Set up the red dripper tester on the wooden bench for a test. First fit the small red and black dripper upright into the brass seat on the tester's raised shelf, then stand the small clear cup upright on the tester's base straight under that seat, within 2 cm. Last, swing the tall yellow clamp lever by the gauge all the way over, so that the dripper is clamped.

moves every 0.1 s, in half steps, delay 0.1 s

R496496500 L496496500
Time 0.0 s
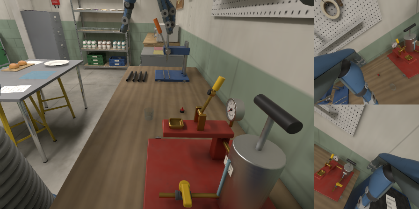C528 R504494278500600500600500502154t526483696i537667699m507668700r478668694e381364267 L488513429500600500400500499154t526517696i537333698m507332700r478331694e380365434

Li499500500m500503500
Li496500500m500531498r500517502
Li493500499m501569477r500566490
L498498500i492500499m503585440r502593454
Li494500499m503561433r504579417
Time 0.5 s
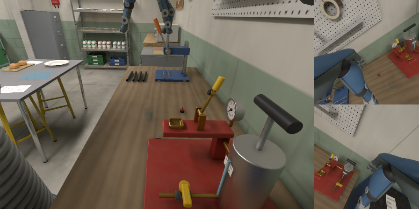C528 R504494278500600500600500502154t526483696i537667699m507668700r478668694e380364267 L487513429500600500400500498131t526517696i532334698m508387686r478379691e380365433

Lm503526453r504536427
hold
Lm500502490r500500489
Lm500500492r500500497
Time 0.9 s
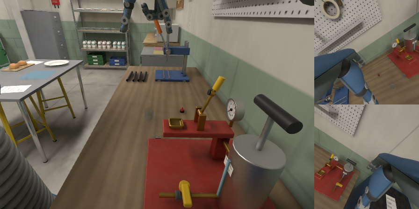C528 R504494278500600500600500502154t526483696i537667699m507668700r478668694e381364267 L488513429500600500400500498110t527518696i527334697m511430627r482436608e380365433

hold
Lm500500498
hold
hold
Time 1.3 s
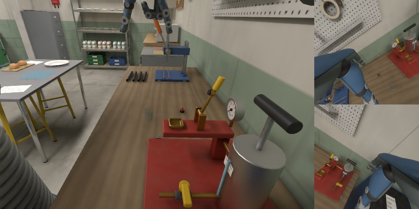C528 R504494278500600500600500502154t526483696i537667699m507668700r478668694e381364267 L488513429500600500400500498110t526518696i527334697m511430620r482436607e380365433

hold
L500500498
L508506492496500498500
L517516483494500496500
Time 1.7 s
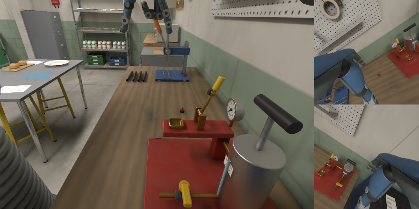C528 R504494278500600500600500502154t526483696i537667699m507668700r478668694e381364267 L488513429500600500400500498110t526518696i527334697m511430620r482436607e380365433

L529528475490500492500
L541540469488500490500
L549550466486498488500e566566550
L555556470486494488500e570576558
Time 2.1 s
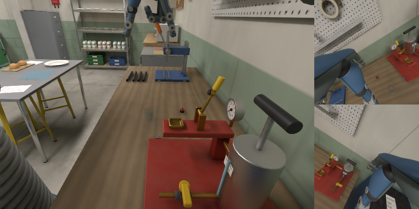C528 R504494278500600500600500502154t526483696i537667699m507668700r478668694e381364267 L493518424503600495400503498110t526518696i527334697m511430620r482436607e387371438

L557562478486490486500
L558568490486486486500e572594568
L552574502488484488500e568602572
L547576517490480490500e564606574
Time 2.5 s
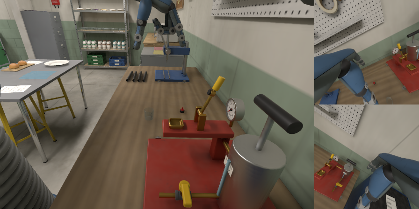C528 R504494278500600500600500502154t526483696i537667699m507668700r478668694e380364267 L504529420509599488401508493110t527518696i527334697m511430620r482436607e397383447

L537580529492478492500e556606570
L527578537494476494500e550602566
L519574541498478498500e542596559
L509566542500480500500e534586549
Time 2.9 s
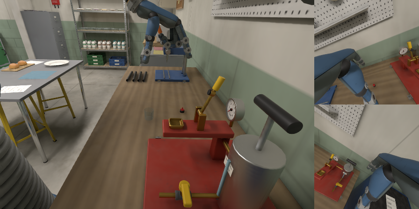C528 R504494278500600500600500502154t526483696i537667699m507668700r478668694e380364267 L510540423513598485402510482110t527518696i527334697m511430620r482436607e403394455

L503554538500482500500e527572535
L499540528500486500500e521556523
L497524518e516540511
L498510508500496500500e514526500
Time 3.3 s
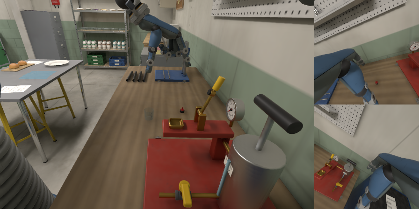C528 R504494278500600500600500502154t526483696i537667699m507668700r478668694e380364267 L512551430514598486405510471110t527518696i527334697m511430620r482436607e406406464

R496498498
L498496500
hold
hold
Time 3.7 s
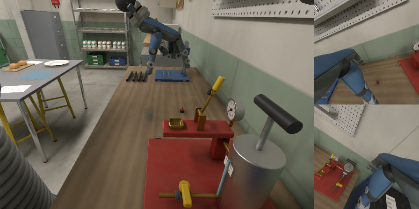C528 R504494278500600500600500502154t526483696i537667699m507668700r478668694e380364267 L512552431514598486405509470110t527518696i527334697m511430620r482436607e407406465

hold
hold
hold
L494494498
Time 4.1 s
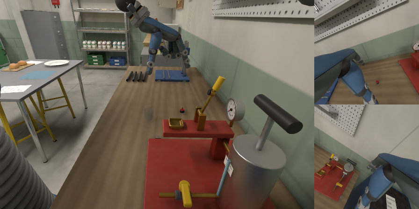C528 R504494278500600500600500502154t526483696i537667699m507668700r478668694e380364267 L512552431514598486405510470110t527518696i527334697m511430620r482436607e407406465

hold
hold
hold
L496496500
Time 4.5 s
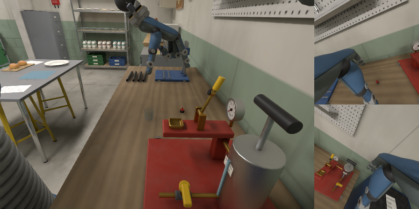C528 R504494278500600500600500502154t526483696i537667699m507668700r478668694e380364267 L512552431514598486405510470110t527518696i527334697m511430620r482436607e406406465

hold
hold
L498498500t500499500i499503501
L504510500500496502500t500491502i499518503
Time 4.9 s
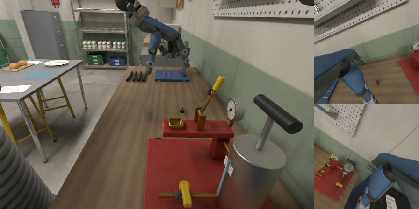C528 R504494278500600500600500502154t526483696i537667699m507668700r478668694e380364267 L512552431514598486405510470110t527518696i527334697m511430620r482436607e406406465

L512524502500492502500t500486502i500520502
L526548501502486504500t500486502i500515501
L540568503502480506500i500510499
L552590502504476508500t500496500i500512500
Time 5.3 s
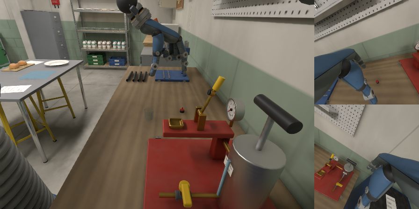C528 R504494278500600500600500502154t526483696i537667699m507668700r478668694e380364267 L514557431513598487407508465086t526504698i527354700m511430620r482436607e411410458

L558602502504472508500i500512500e570606378
L554608500504470506500t500498498i500513500e562618380
L548606498504470504500t500492499i500512500e553630398
L536598499506470504500t500490500i500512500e541630417
